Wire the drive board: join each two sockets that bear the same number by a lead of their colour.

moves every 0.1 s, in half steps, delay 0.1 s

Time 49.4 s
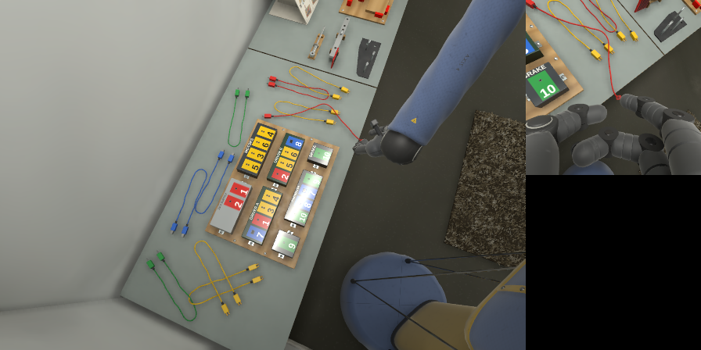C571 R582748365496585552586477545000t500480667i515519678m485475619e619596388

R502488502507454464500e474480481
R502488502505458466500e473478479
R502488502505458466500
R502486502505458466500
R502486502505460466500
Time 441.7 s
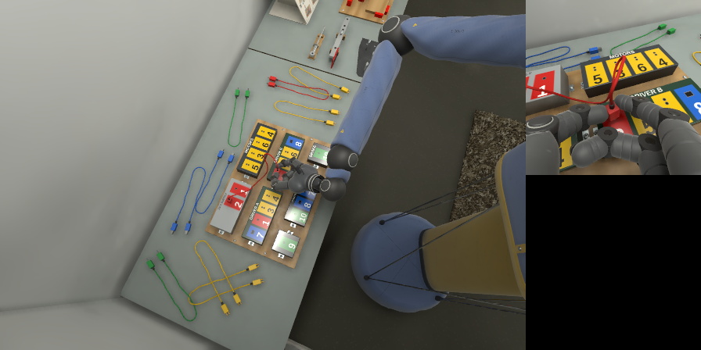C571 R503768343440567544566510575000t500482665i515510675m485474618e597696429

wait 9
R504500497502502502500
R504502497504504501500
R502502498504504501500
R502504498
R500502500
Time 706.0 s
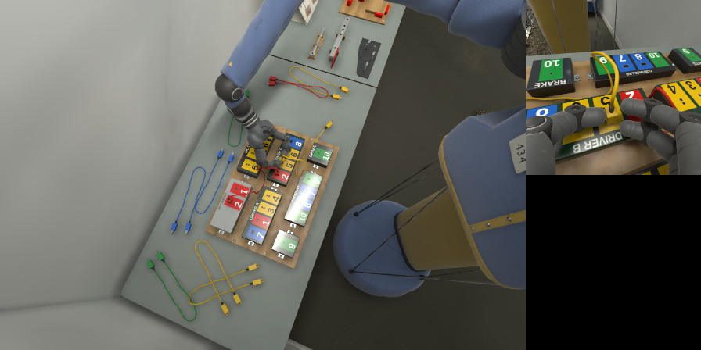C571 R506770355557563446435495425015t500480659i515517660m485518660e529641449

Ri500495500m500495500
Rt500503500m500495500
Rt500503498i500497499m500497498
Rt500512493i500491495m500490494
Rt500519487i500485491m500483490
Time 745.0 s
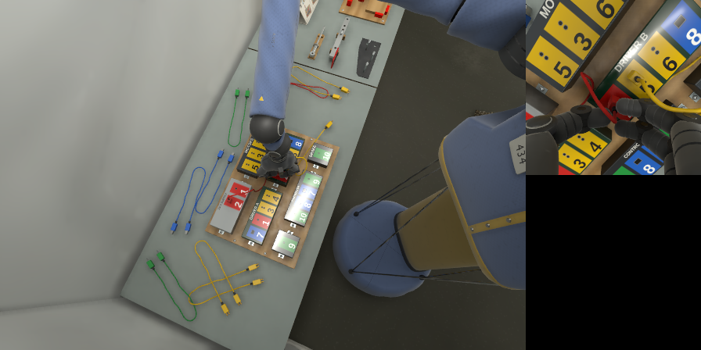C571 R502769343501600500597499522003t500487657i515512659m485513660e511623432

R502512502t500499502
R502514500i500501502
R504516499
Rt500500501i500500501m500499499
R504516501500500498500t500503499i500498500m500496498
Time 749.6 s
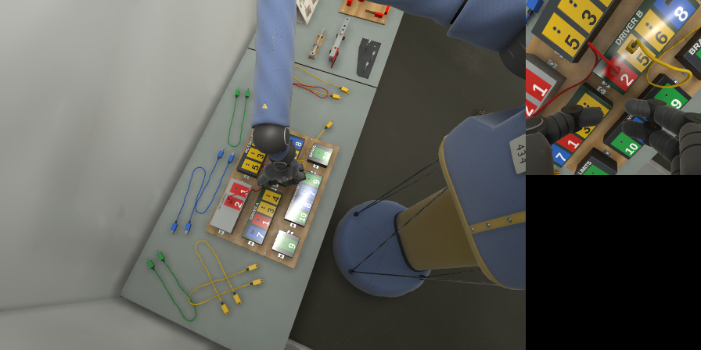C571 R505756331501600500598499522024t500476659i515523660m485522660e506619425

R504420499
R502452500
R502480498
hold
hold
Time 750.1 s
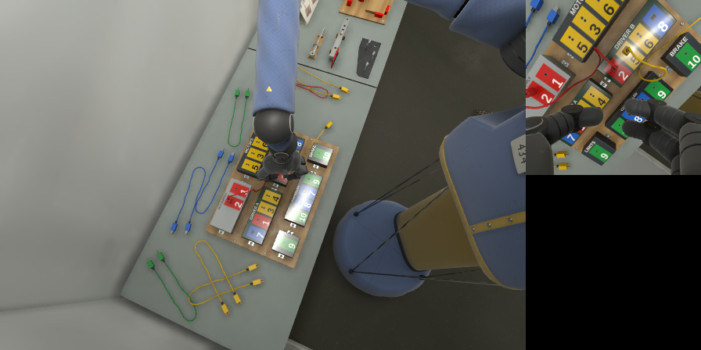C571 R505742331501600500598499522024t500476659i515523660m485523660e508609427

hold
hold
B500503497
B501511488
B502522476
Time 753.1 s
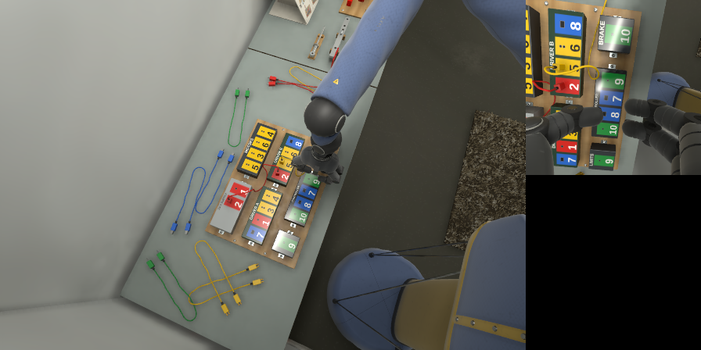C571 R533743333501600500594499467024t500476659i515523660m485523660e586609413

R502498502502492500500
R503500505502488500500
R506500507504484497500
R508500509504482497500
R507500513505478497500
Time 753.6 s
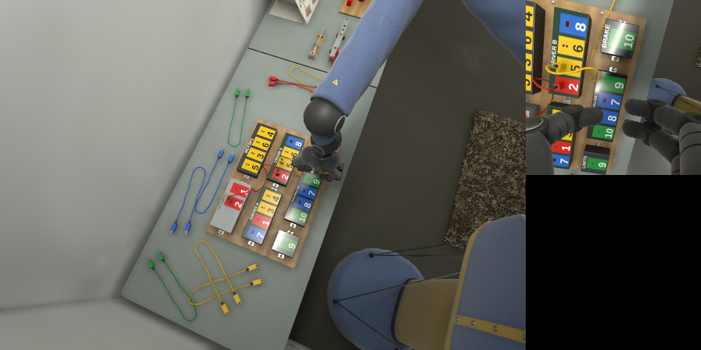C571 R533743335502600502597498476024t500476659i515523660m485523660e585608412

R508502517505474497500
R509504516505470497500e500492500
R510504518505468495500
R511502522507466494500
R513502524507464493500
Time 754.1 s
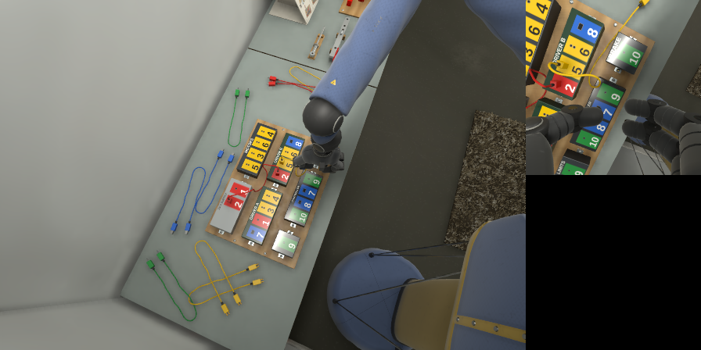C571 R535744340504600507600496502024t500476659i515523660m485522660e584606412

R513502526509460492500
R514502528508456490500e493492495
R512502530508454490500e491488494
R513500532508454488500e493488495
R513498534508454488500e495490497
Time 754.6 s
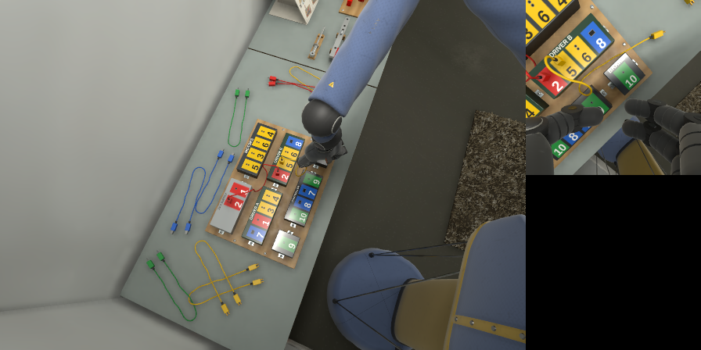C571 R538745348508599515591487538024t500476659i515523660m485523660e583604411

R515502536507452486500e495492497
R514498538507448484500
R516498538507448482500
R515496536507450482500
R516494538506450480500
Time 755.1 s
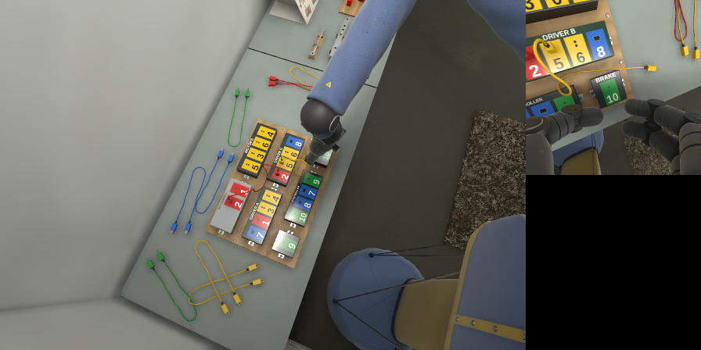C571 R541746359512596525563473573024t500476659i515523660m485523660e581601410

R516494540506448480500e495486497
R516492540506450478500e493484495
R514492538506450478500e495488497
R514492538503452477500e495490495
R514490538503452477500
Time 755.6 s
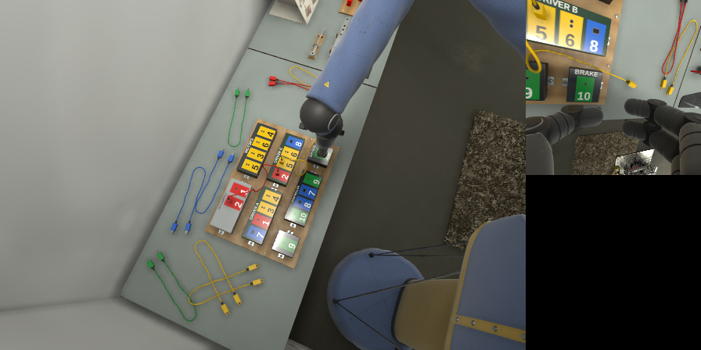C571 R545745370515592535519462591024t500476659i515523660m485523660e579598409

R514488538503454475500
R515488534503456475500
R515488532503460477500
R513488532503462477500
R511488533503464477500
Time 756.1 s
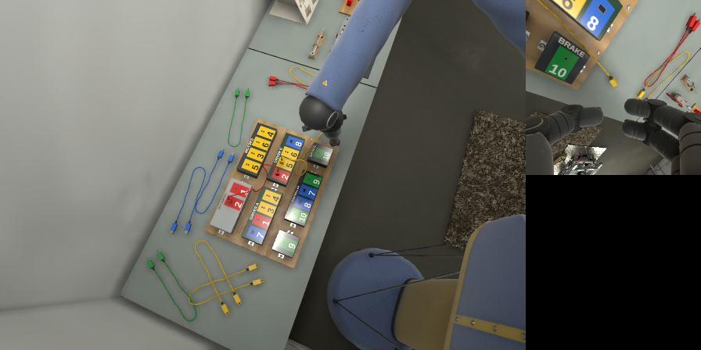C571 R548742381519588544474461589024t500476659i515523660m485523660e578594407

R510488529502466479500
R511488526502468479500e498490498
R509486525502470479500e493490495
R509488523502474481500e493492495
R508490519501476484500
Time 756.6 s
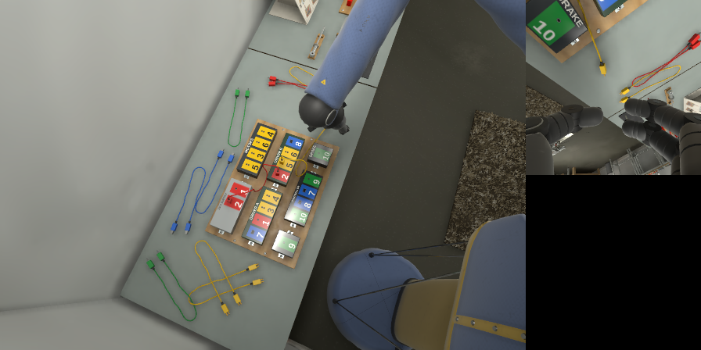C571 R551740389521583551443468576024t500476659i515523660m485523660e576592406

R507490515501480485500
R507490513501482485500
R506490511500486488500
R506492509500490492500
R505494505501492494500
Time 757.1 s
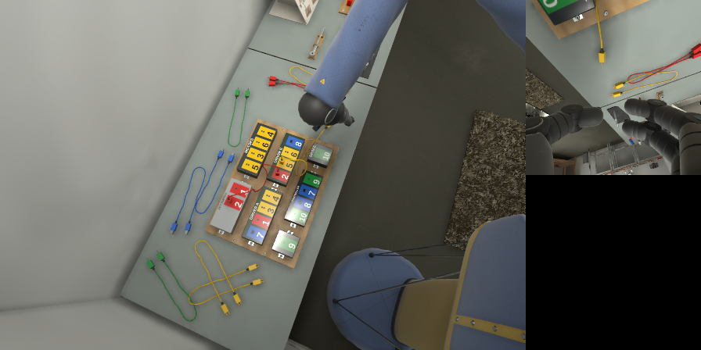C571 R552738394523581554428477565024t500476659i515523660m485523660e576590405

R502494502501494496500
hold
hold
hold
R501524496
R501548496
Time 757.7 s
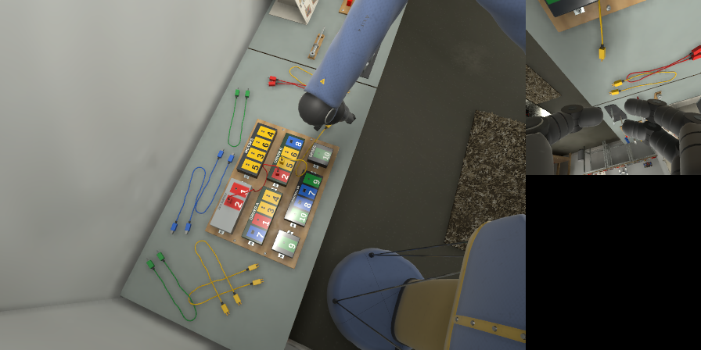C571 R552738395523580556425478562024t500476659i515523660m485523660e575590405

R502556498
R500548498
R501540496
R501530496
R501514496
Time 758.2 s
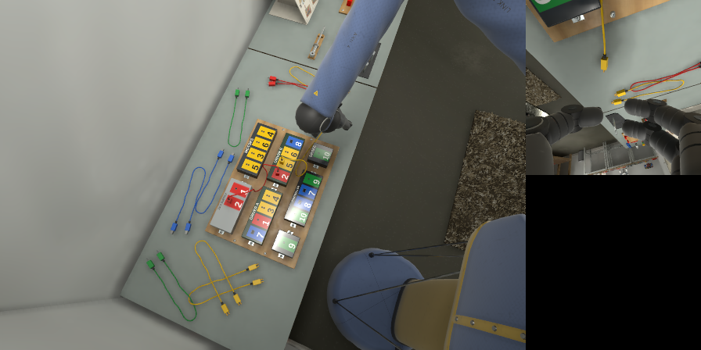C571 R552750395523580556425478563024t500476659i515523660m485523660e571599404

R502502498500500502500
hold
hold
R501498496
hold
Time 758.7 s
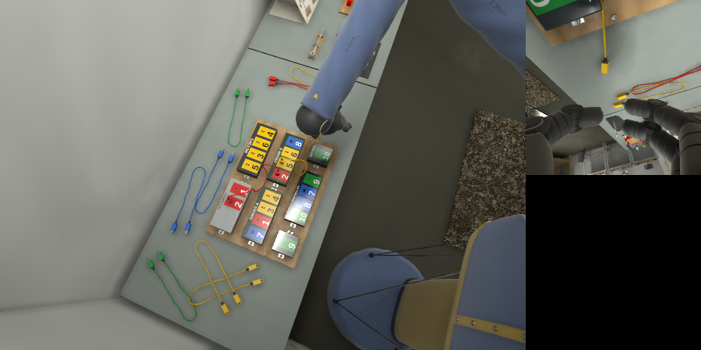C571 R552753394523580556425478562024t500476659i515523660m485523660e571601404

hold
R499496496 B499498501
R499496494
B498497501
R499498494 B498497501
B498496502
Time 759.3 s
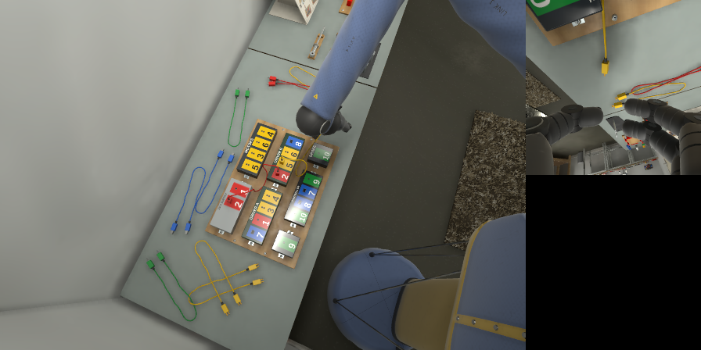C571 R552753395522580556425478562024t500476659i515523660m485523660e571601404

R496496493500502500500 B497495502
R496496493 B497494503
R496496493 B497494503
R496496491 B497494503
R494498491500502500500 B496493503
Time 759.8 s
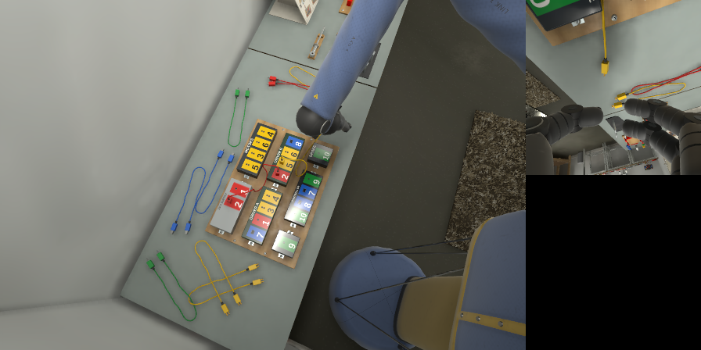C571 R552753395522580556425478562024t500476659i515523660m485523660e570601405

R496496489 B495492503
R496496491 B495492503
R496496489500502500500e491500494 B495491504
R494498489 B495491504
R492498489 B495490504
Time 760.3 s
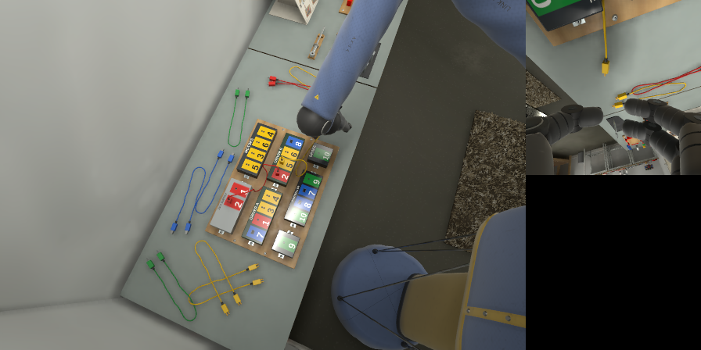C571 R552753394523580556425478563024t500476659i515523660m485523660e570601405

R494498489500502500500 B495490504
R493496487 B494489505
R493496487 B493489505
R493496487502502500500 B493488505
R491496487 B493488506
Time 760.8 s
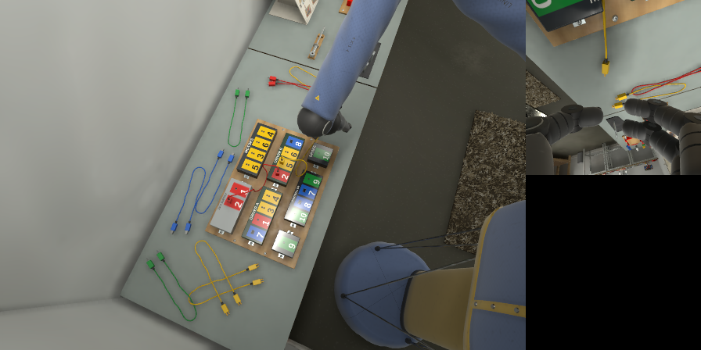C571 R552753394522580556425478562024t500476659i515523660m485523660e569602406

R491496487500502500500 B493488506
R491498487500504500500 B493487506
R491498486 B493486506
R489498486500502500500 B493486506
R489496486500502500500 B492486506
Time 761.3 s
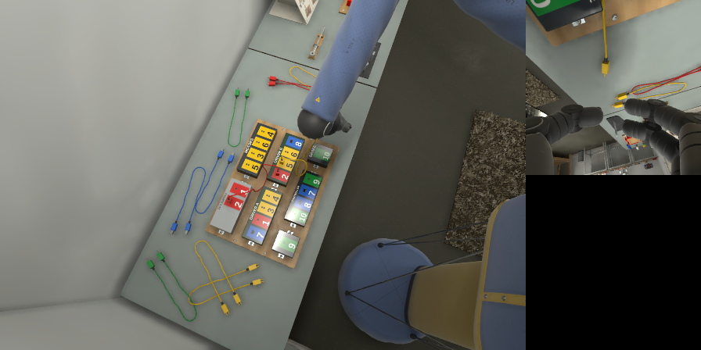C571 R552753394523580556425478562024t500476659i515523660m485523660e568603406

R491496484 B492486506
R491496484500502502500 B492486506
R491496484500504502500 B492485506
R491498486500504500500 B492485507
R489498486 B491485507
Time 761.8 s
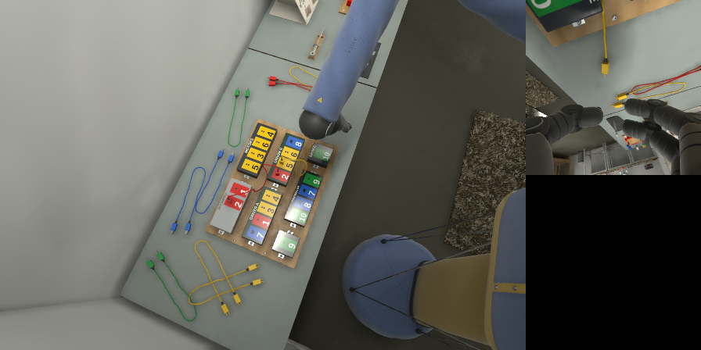C571 R552753394523580556425477563024t500476659i515523660m485523660e568603408

R489498484500502500500 B491485507
R488496482500504500500 B491484507
R491496484 B492484507
R489496486500502500500 B491484507
R489498486500502500500 B491484507
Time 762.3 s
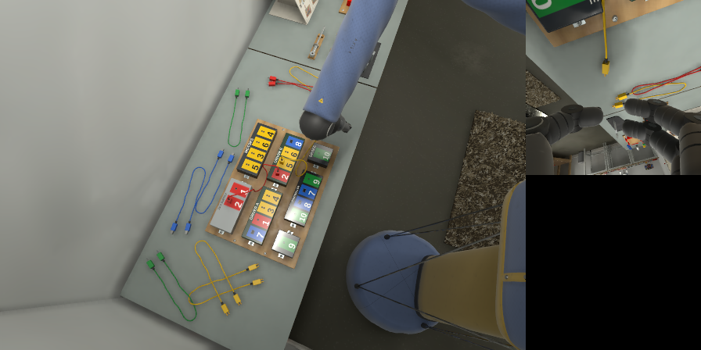C571 R552753394523580556425478562024t500476659i515523660m485523660e568604409

R491498484500504500500 B491484507
R490496482 B491484507
R489496484500502500500 B491484507
R488496482500502500500 B491483507
R489498484500504500500 B491484507
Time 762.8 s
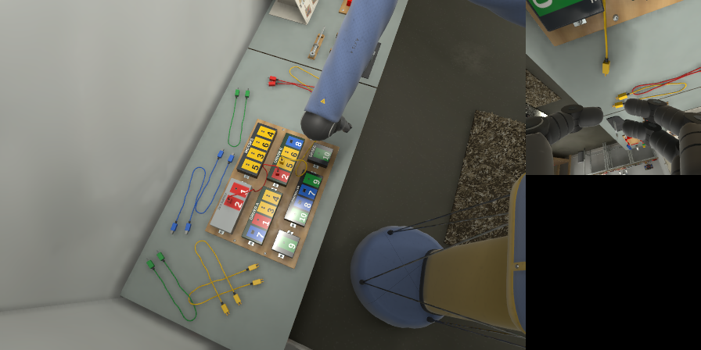C571 R553753394523580556425478562024t500476659i515523660m485523660e568605410

R489498484 B491484507
R489496486500502502500 B491484507
R489496484500502502500 B492484507
R489496484500504500500 B491484507
R491498484 B491484507
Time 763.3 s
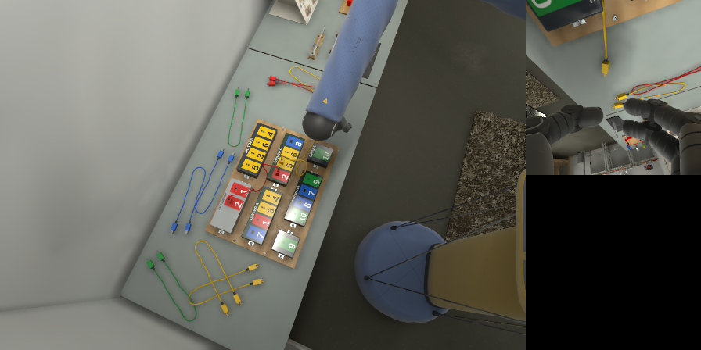C571 R552753394522580556425477562024t500476659i515523660m485523660e568605411

R491498484500502500500e489500486 B491484507
R491496486500502500500e489502484 B492485507
R489496484500504500500 B492485507
R489496484 B492486506
R489496484 B492485506
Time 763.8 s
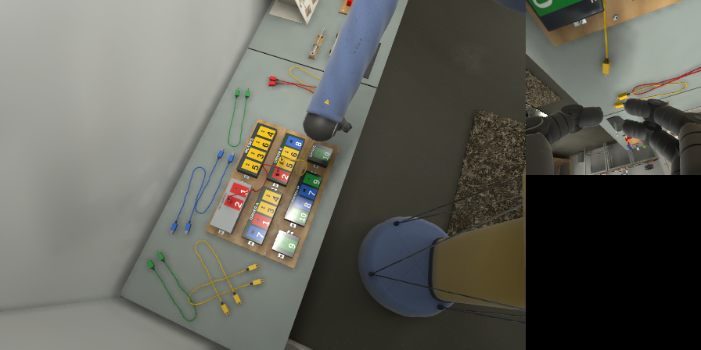C571 R552753394523580555425478563024t500476659i515523660m485523660e568606411

R491498486502502500500 B492486506
R493498487 B492486506
R493498487500504500500 B493487506
R491496486 B493487506
R491496487 B493487506
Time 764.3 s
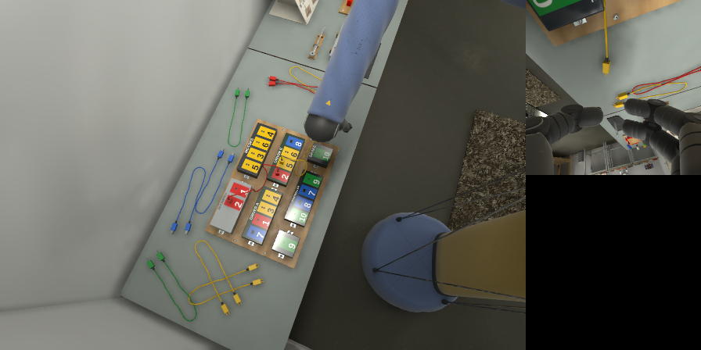C571 R553753394523580556425478563024t500476659i515523660m485523660e568606412

R491498487500502500500 B493487506
R494498489 B493488505
R494498489500502500500 B494489505
R493496487 B494489505
R493496487500502502500 B494490504
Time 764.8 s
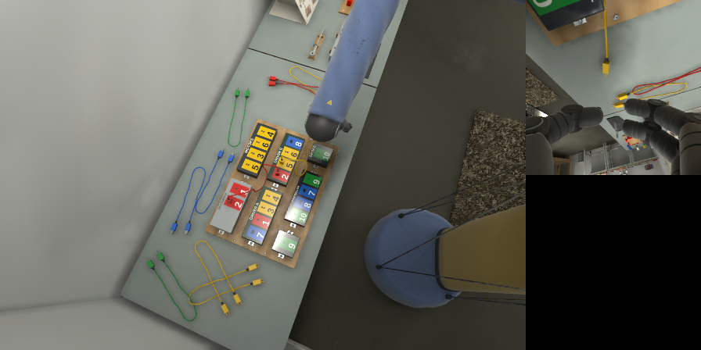C571 R553753394523580556425478562024t500476659i515523660m485523660e569607412

R494496489 B494490504
R496496491500502500500 B495490504
R494496489 B495491504
R494498491500502500500 B495492504
R496498489 B496492504
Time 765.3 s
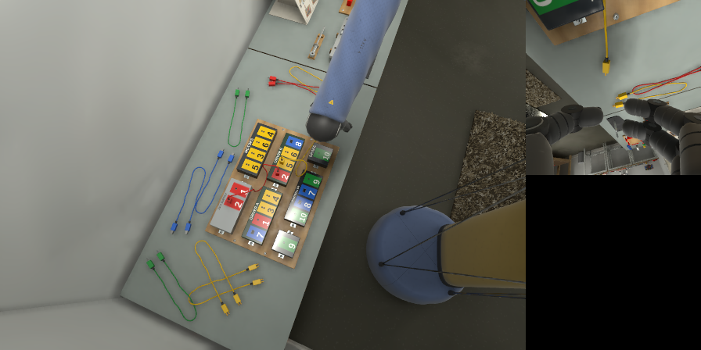C571 R553753394523580555425478562024t500476659i515523660m485523660e570607413

R498496490e493498487 B496493503
R496496493500502500500e496500489 B496493503
R496496493 B496494503
R499500494 B497494503
R497494495 B498495502
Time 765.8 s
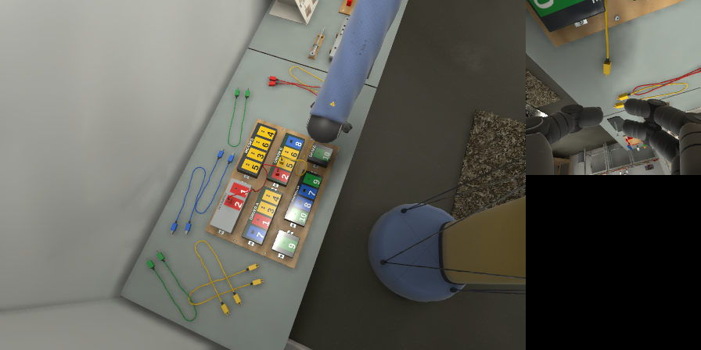C571 R553753394523580555425478563024t500476659i515523660m485523660e570607413

R499498494 B498496502
R499498494 B498496501
B498497501
R501496496 B498498501
R501496496502502500500 B499498501
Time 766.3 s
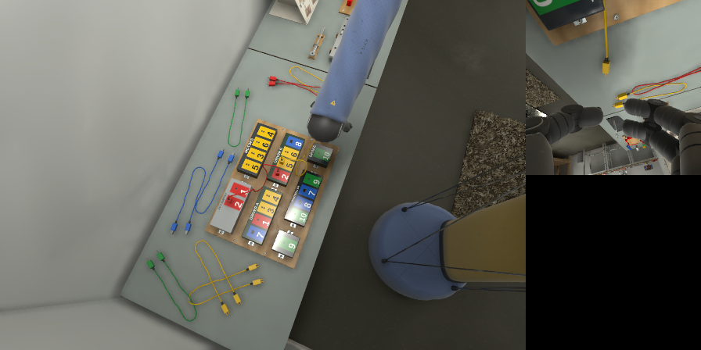C571 R553753394523580555425478562024t500476659i515523660m485523660e570607413

hold
hold
hold
hold
R502526502e489504478
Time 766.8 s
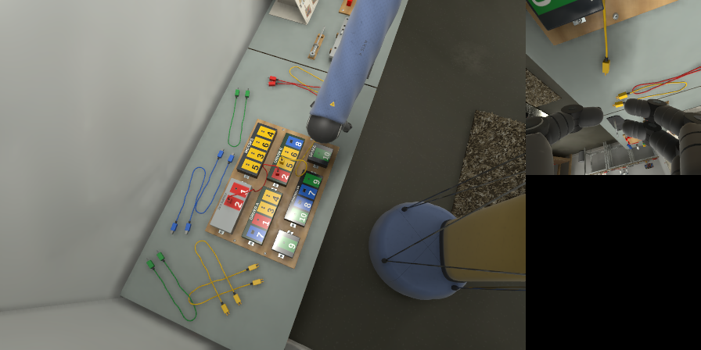C571 R553753394523580556425478563024t500476659i515523660m485523660e570608412

R501556504500498500500e478504451
R500576508500496500500e474516442
R498578509
R500572508498496502500
R502562508e504560507
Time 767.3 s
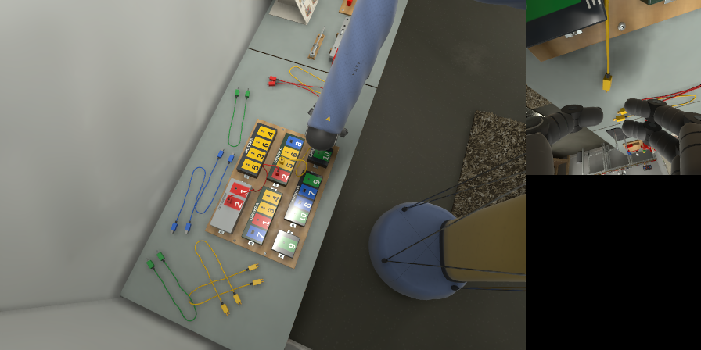C571 R552769396523579557424478561024t500476659i515523660m485523660e566611403

R499542506e504550507
R502530502e503536504
R500512500e500520498
Re500512500
hold
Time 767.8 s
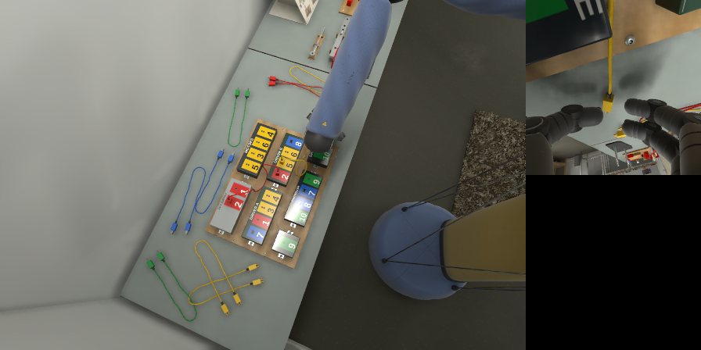C571 R552778398521580556424478561024t500476659i515523660m485523660e566621403

hold
hold
hold
R504510499
R506520501
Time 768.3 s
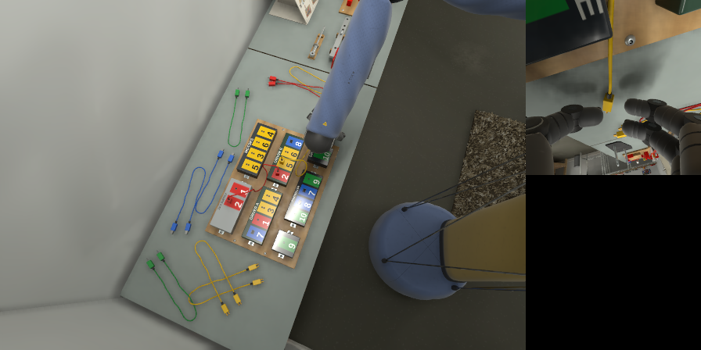C571 R552779398521580556424478560024t500476659i515523660m485523660e566621403

R507522503
R504514501
R504510499
R502506500
R502504498
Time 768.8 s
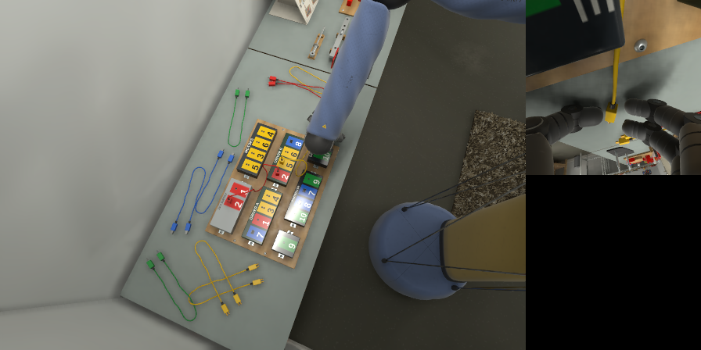C571 R553784399521580556424478561024t500476659i515523660m485523660e566625403

R502502498
hold
hold
Rt500506500i500495500m500495500
hold
Rm500495500
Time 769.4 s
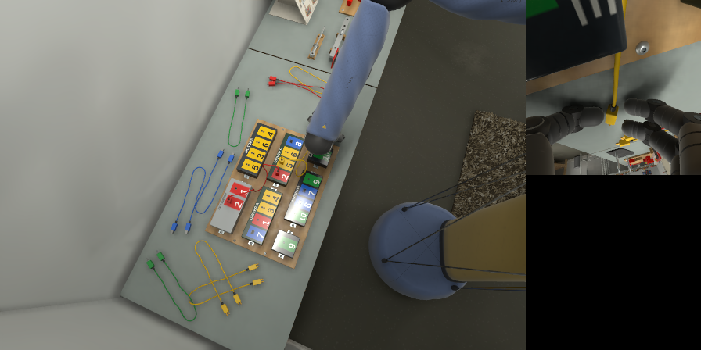C571 R553784399521580556424478561020t500478658i515521660m485521660e566626403

Rt500503500i500495500m500495500
Rt500502500m500495500
Rt500502500i500495500m500495500
Rt500503500i500495500m500495500
Rt500504500m500498499
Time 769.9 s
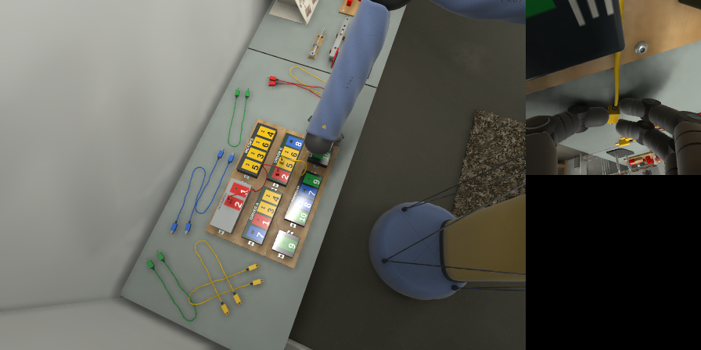C571 R553784399521580556424478561009t500483659i515516660m485514661e566626403

Rt500499500i500495500m500500499
Rt500500499i500499500m500497498
Rt500503497i500497498m500494497
Rt500507496i500496498m500493497
Ri500495498m500493497
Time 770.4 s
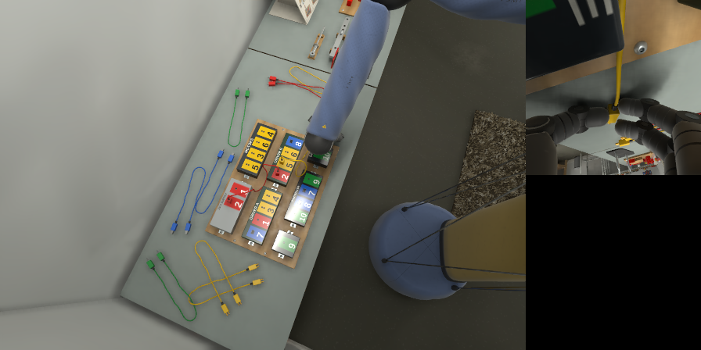C571 R553784399521580556424478561008t500483658i515515659m485513660e566626403

Rt500507496
Ri500495498m500492496
hold
hold
Rm500496501
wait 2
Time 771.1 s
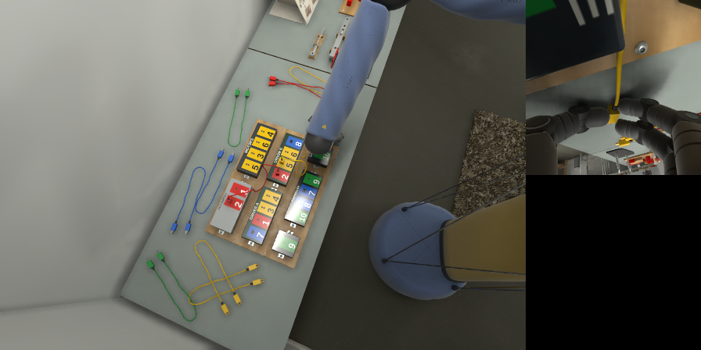C571 R553784399521580556424478561007t500484658i515514659m485513661e566626403

Ri500496499m500496499
hold
Rt500506497m500495499
hold
hold
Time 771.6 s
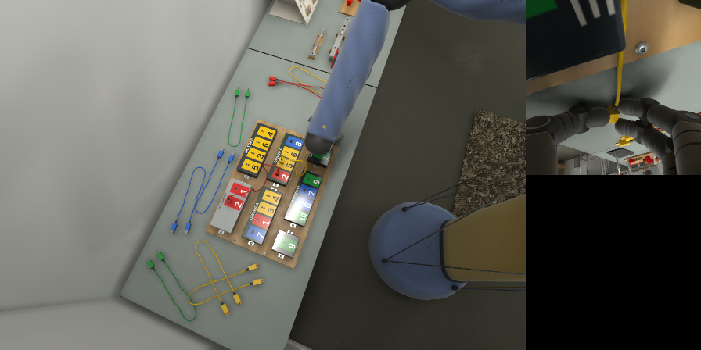C571 R553784399521580556424478561007t500485658i515515659m485513663e566626403

hold
R502496500
R502492500m500495499
R502486498
R502478498m500496499
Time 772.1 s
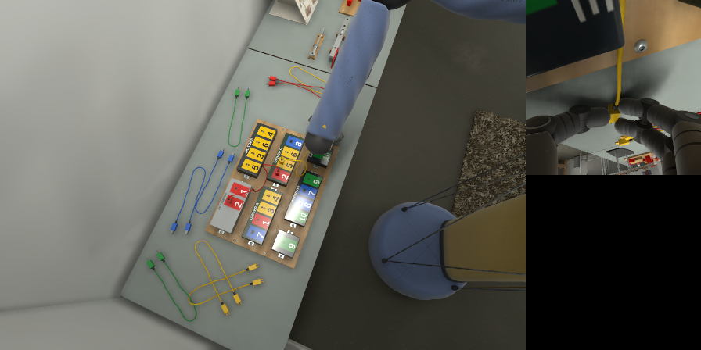C571 R553784399521580556424478560006t500485658i515515660m485513664e566625403

R502470498m500496499
R502464498m500496499
R502458498
R502458498
R502470498
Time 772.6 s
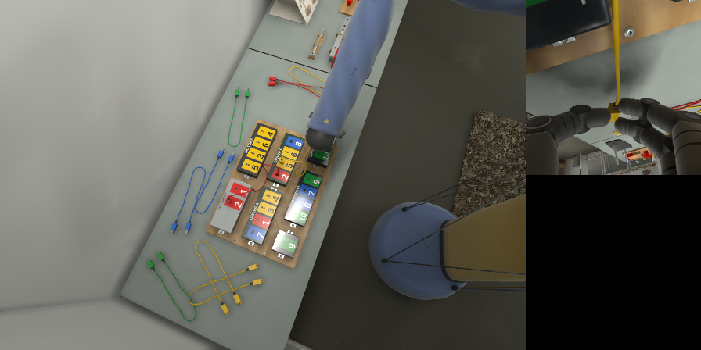C571 R553776399521580556424478560006t500485658i515515660m485513666e567619405

hold
hold
R502498498
hold
hold
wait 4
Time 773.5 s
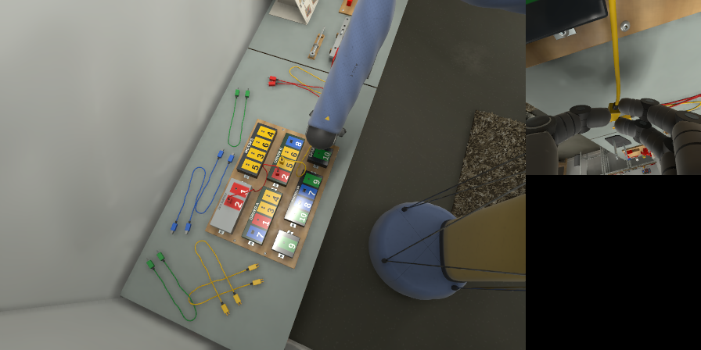C571 R553773399521580556424478561006t500485658i515515660m485513666e567617406

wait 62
R502462498499500504500
R497426495496500511500
R483402487490500520500
R471404479488500529500
R451414469484502540500
